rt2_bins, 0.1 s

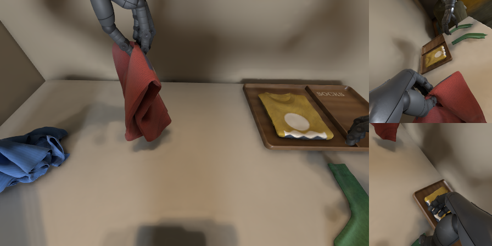R 358 -356 943, 1 0 -100, 91 42 0, 55, tips 15 12 124, 21 82 125, 4 82 125, -12 82 122, -28 84 109. L 502 119 1070, 2 -7 -100, -25 97 -7, 0, tips 16 -44 122, 21 -60 126, 4 -58 125, -13 -52 122, -28 -54 110. Base. Head 0 36. Camera 198 26 1212, 65 -2 -76, 0 -100 2

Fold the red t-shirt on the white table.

0 128 128 128 128 128 128 109 128 128 128 128 128 128 128 128 128 128 128 128 128 128 128 129 124 129 127 128 134 255 128 128 128 128 128 128 128 128 128 128 128 128 128 128 128 128 128 128 128 128
